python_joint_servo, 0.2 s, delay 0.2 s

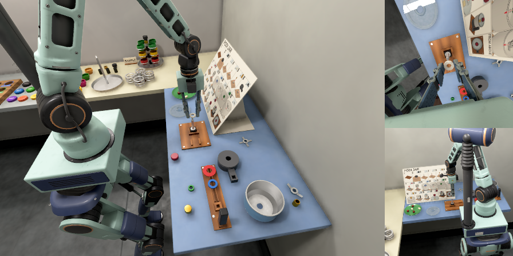R joints -30 22 -2 124 0 35 -62, 377 183 937, 0 -1 -100, 100 0 0, 29. Torso joints 387. Base. Camera 320 -415 1435, 6 71 -70, 99 -14 -5
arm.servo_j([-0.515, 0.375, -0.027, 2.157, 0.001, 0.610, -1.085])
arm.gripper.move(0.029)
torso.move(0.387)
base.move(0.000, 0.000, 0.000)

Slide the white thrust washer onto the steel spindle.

arm.servo_j([-0.529, 0.400, -0.017, 2.148, 0.006, 0.590, -1.066])
arm.gripper.move(0.026)
